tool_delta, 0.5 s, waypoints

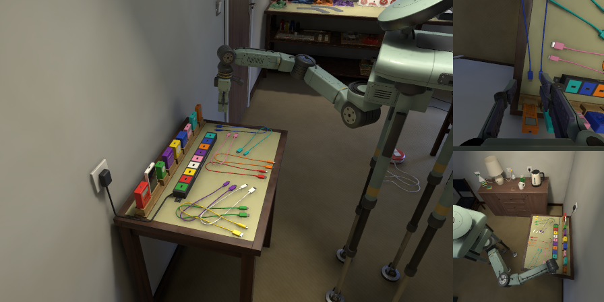R -15 755 1416, -5 100 1, -11 0 -99, 44. Base. Camera 872, 0 58 81, 100 0 0

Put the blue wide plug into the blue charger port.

R501500557499500500500 B500500500
